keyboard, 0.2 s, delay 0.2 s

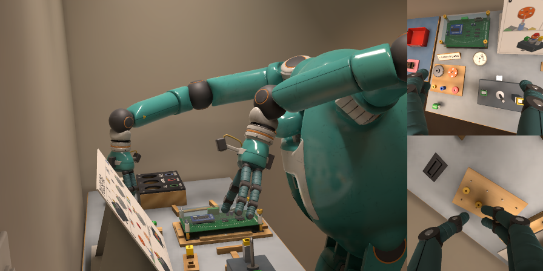R -284 528 1893, -11 99 -2, 83 8 -55, 20, tips 0 -19 145, 12 18 147, -12 18 147. L 36 398 1288, -39 87 -29, -20 23 95, 126, tips 0 84 140, 12 -83 141, -12 -83 141. Base. Camera 600, -1 18 98, 100 7 0

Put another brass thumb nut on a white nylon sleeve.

R> a1 f6 l1
